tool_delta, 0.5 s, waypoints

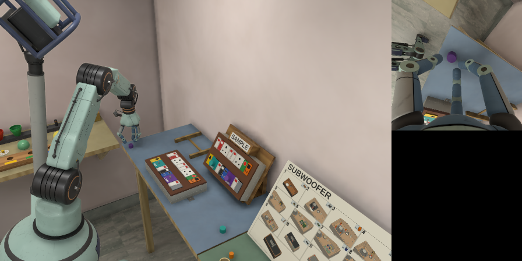R -330 890 1433, -1 100 0, 87 0 48, 25, tips 0 -39 147, 10 6 147, -10 6 147. Base. Camera 1735, -1 51 86, 100 2 0

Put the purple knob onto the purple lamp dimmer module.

R502501521500500500501t500500500i500500501m500501500 B500500500
